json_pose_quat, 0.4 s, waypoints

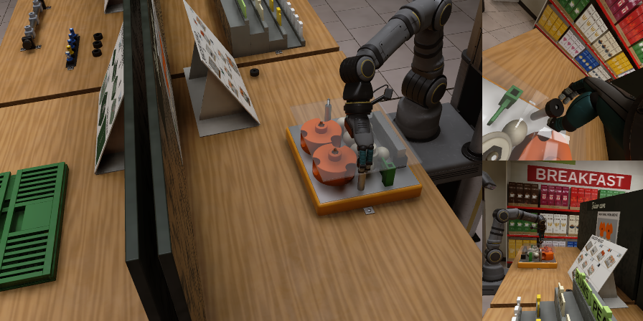R 372 307 141, 0 0 -100, 22 98 0, 39, tips 12 13 104, 17 65 105, 4 65 105. Base. Camera 757 1114 949, -9 -74 -67, -98 19 -8
{"arm": {"position": [0.372, 0.307, 0.141], "rotation": [0.001, 0.109, 0.994, -0.001], "gripper": 0.039, "thumb": [0.012, 0.013, 0.104], "index": [0.017, 0.065, 0.105], "middle": [0.004, 0.065, 0.105]}, "base": [0.000, 0.000, 0.000]}

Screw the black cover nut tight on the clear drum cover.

{"arm": {"rotation": [0.001, 0.170, 0.985, -0.002], "gripper": 0.028, "thumb": [0.013, 0.019, 0.104], "index": [0.017, 0.059, 0.105], "middle": [0.004, 0.058, 0.105]}}
